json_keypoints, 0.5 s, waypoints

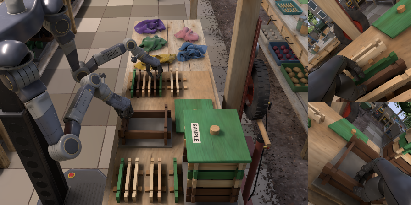R 385 -23 124, 2 1 -100, 100 1 2, 8, tips 15 35 125, 23 58 125, 6 58 125, -10 42 56, -22 42 51. L 508 373 77, 8 0 -100, -100 -1 -8, 15, tips 15 -32 125, 24 -62 125, 6 -61 125, -10 -40 66, -22 -39 59. Base. Camera 597 -1029 1025, -5 77 -63, 100 4 -3
{"right": {"points": [382.3, -24.8, 244.3, 371.3, -23.4, 124.0, 399.2, -23.2, 124.6], "thumb": [15.2, 34.8, 124.6], "index": [23.3, 57.9, 125.4], "middle": [6.4, 57.7, 125.2], "ring": [-10.0, 42.1, 56.0], "little": [-21.9, 42.0, 50.8]}, "left": {"points": [497.9, 373.0, 196.8, 490.6, 372.9, 75.7, 525.3, 373.3, 78.7], "thumb": [14.9, -31.8, 124.5], "index": [24.0, -61.6, 125.1], "middle": [6.0, -61.4, 124.9], "ring": [-9.8, -40.1, 66.0], "little": [-21.5, -38.7, 59.5]}, "base": [0.0, 0.0, 0.000]}

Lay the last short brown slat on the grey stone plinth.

{"right": {"points": [382.6, -25.1, 237.8, 375.6, -23.8, 117.5, 395.6, -23.6, 118.1], "thumb": [16.3, 43.6, 121.8], "index": [22.8, 53.1, 123.5], "middle": [5.8, 54.0, 124.1], "ring": [-10.5, 41.7, 56.6], "little": [-21.2, 41.2, 51.4]}, "left": {"points": [497.8, 373.0, 196.8, 490.7, 372.8, 75.7, 525.2, 373.3, 78.7], "thumb": [14.8, -31.8, 123.8], "index": [24.1, -62.4, 125.0], "ring": [-9.9, -40.0, 65.9], "little": [-21.3, -38.6, 59.5]}, "base": [0.2, 0.1, 0.000]}
